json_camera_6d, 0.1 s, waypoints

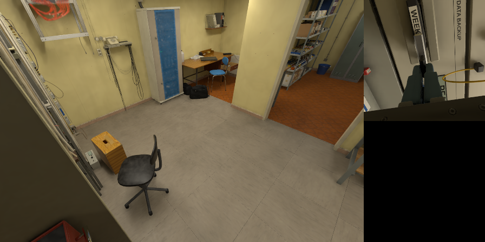R -2129 -2 1463, 76 -41 50, -6 -81 -58, 8. Base. Camera 1330, -5 -81 -59
{"arm": {"position": [-2.129, -0.002, 1.463], "rotation": [-0.648, -0.410, 0.642, -0.057, -0.815, -0.577], "gripper": 0.008}, "base": [0.000, 0.000, 0.000]}

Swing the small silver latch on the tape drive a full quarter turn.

{"arm": {"position": [-2.129, -0.004, 1.462], "rotation": [-0.642, -0.405, 0.650, -0.069, -0.815, -0.576], "gripper": 0.000}, "base": [0.000, 0.000, 0.000]}
